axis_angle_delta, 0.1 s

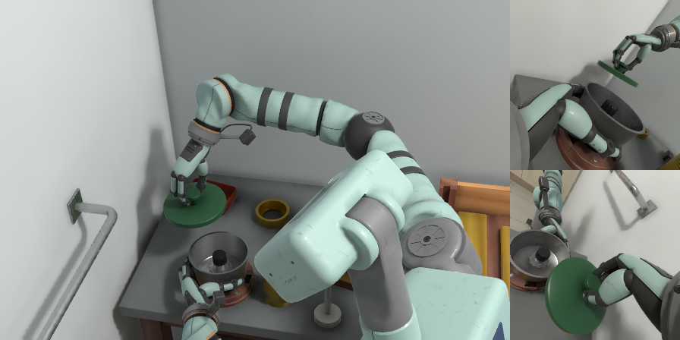R 625 -318 142, 0 -1 -100, 32 95 0, 13, tips 13 25 104, 18 54 105, 4 48 105. L 530 -246 48, -8 -98 -17, -100 8 0, 81, tips 13 12 102, 18 -100 98, 3 -97 101. Base. Camera -81 553 1072, 42 -66 -62, -86 -50 -5

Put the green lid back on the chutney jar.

right position: -4.3 2.6 -0.5; rotation: 0.78 0.58 0.21 0.5; gripper: 0.0; thumb: 0.2 1.3 -0.4; index: -0.1 -1.1 -0.3; middle: 0.0 -0.4 -0.2
left position: 0.0 0.0 0.0; rotation: 0.42 0.70 -0.58 0.1; thumb: 0.2 -0.4 0.1; index: 0.0 0.2 0.2; middle: 0.0 0.3 0.1
base: 0.0 0.0 0.0
